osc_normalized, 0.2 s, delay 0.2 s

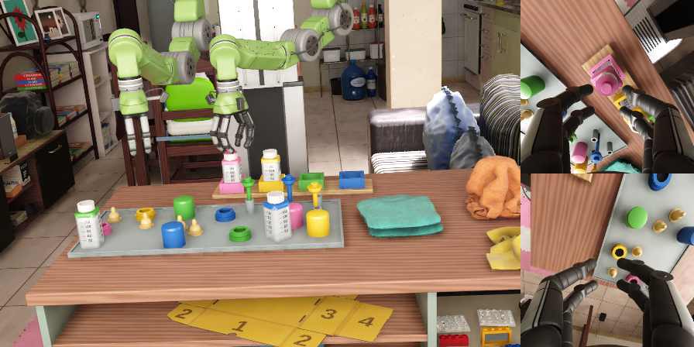R 508 -302 185, -1 0 -100, 96 28 -1, 28, tips 19 -22 146, 18 22 146, -18 22 146, -18 -23 146. L 390 -72 141, 0 0 -100, -73 69 0, 40, tips 18 28 146, 18 -28 146, -18 -27 146, -18 27 146. Base. Camera 2100 88 594, -95 -5 -30, -3 100 -8

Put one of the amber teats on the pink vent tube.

[0.271, 0.164, -0.140, -0.002, 0.005, 0.036, 0.49, 0.000, 0.000, 0.000, 0.000, 0.000, 0.000, 0.000, 0.000, 0.000, 0.000, 0.000, 0.000, 0.251, 0.187, -0.003, -0.005, 0.001, -0.307, 0.35, 0.000, 0.000, 0.000, 0.000, 0.000, 0.000, 0.000, 0.000, 0.000, 0.000, 0.000, 0.000, 0.000, 0.000, 0.000]
